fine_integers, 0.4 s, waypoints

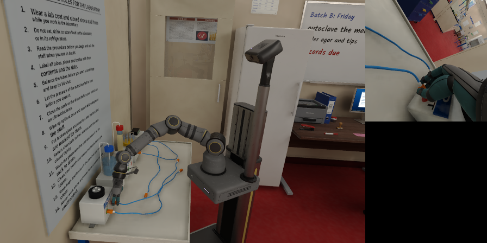R 607 -30 57, 10 -18 -98, 48 87 -11, 6, tips 16 31 104, 23 50 107, 4 50 107. Base. Camera 805 911 813, -47 -81 -34, -87 49 5
60654,-3019,5683,7220,28973,-2314,643,1637,3102,10383,2270,4984,10693,421,5027,10710,0,0,0

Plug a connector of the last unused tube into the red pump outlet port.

60709,-3022,5672,7376,28788,-2409,0,1569,3961,10088,2013,4188,10447,415,4260,10420,9,-13,-2
